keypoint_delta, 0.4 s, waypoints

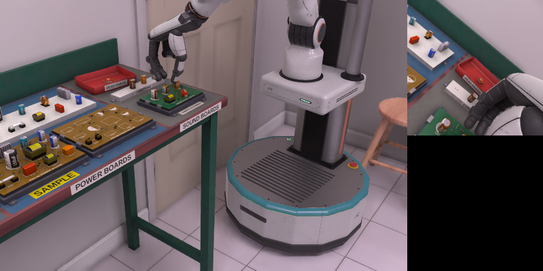R -97 477 1223, -2 100 1, -84 -2 54, 26, tips 22 43 177, 34 90 179, 9 90 178, -14 57 94, -31 56 85. Camera 1377, 1 48 88, 100 -1 0

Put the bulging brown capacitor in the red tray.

R494524506504501499497501503t499500500m500500500r500500500l500500500
